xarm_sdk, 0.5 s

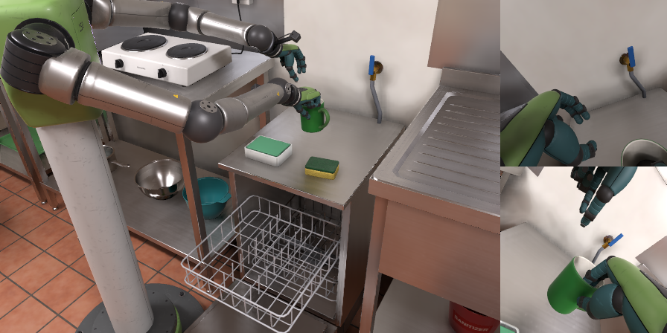R 703 95 710, 31 17 -93, 67 65 34, 0, tips 12 42 124, 23 52 125, 7 57 125, -10 43 56, -22 42 51. L 704 212 803, 33 0 -94, -57 -80 -20, 35, tips 15 -22 124, 23 -71 125, 6 -72 125, -10 -40 66, -22 -39 60. Camera 346 -1115 1361, 11 82 -56, 98 -17 -7
right.set_servo_cartesian([702.7, 95.2, 709.6, 159.7, 4.8, 132.3])
right.set_gripper_position(0)
right.move_thumb(11.6, 41.8, 123.7)
right.move_index(23.3, 52.4, 125.2)
right.move_middle(7.0, 57.4, 124.9)
right.move_ring(-10.4, 43.3, 55.7)
right.move_little(-21.8, 41.6, 50.6)
left.set_servo_cartesian([703.9, 211.9, 802.9, -168.0, -15.5, -38.9])
left.set_gripper_position(308)
left.move_thumb(15.0, -21.7, 123.6)
left.move_index(23.5, -71.1, 125.0)
left.move_middle(6.4, -71.8, 125.0)
left.move_ring(-10.1, -40.0, 65.8)
left.move_little(-21.6, -38.7, 59.6)

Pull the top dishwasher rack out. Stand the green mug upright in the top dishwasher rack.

right.set_servo_cartesian([657.5, 63.0, 716.7, 158.7, 4.0, 128.8])
right.move_thumb(23.2, 76.9, 104.7)
right.move_index(19.0, 35.0, 115.9)
right.move_middle(4.7, 39.0, 114.2)
right.move_ring(-10.2, 42.9, 55.8)
right.move_little(-21.4, 41.6, 50.6)
left.set_servo_cartesian([703.8, 211.8, 803.0, -167.9, -15.4, -38.9])
left.set_gripper_position(310)
left.move_thumb(15.1, -21.8, 123.6)
left.move_index(23.5, -71.0, 125.0)
left.move_ring(-10.2, -40.2, 65.4)
left.move_little(-21.3, -38.6, 59.7)
